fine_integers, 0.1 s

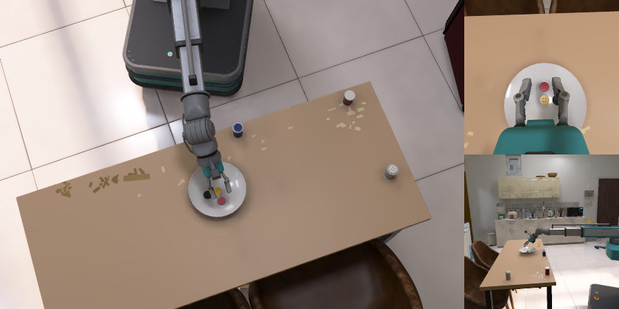R 889 259 835, 66 38 -65, 49 -87 -1, 33. Camera 1360 360 2656, -31 -4 -95, -13 99 -1
88922,25858,83511,-25847,-6787,-11839,3337

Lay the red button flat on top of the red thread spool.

89028,25533,83569,-25949,-6729,-11887,3336
